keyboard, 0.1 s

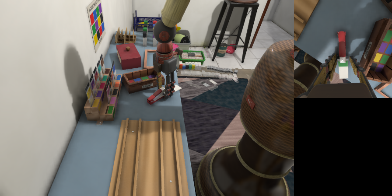R 82 529 666, 6 100 4, -64 1 77, 48. Camera 553, 0 65 76, 100 0 0

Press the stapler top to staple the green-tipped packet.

-
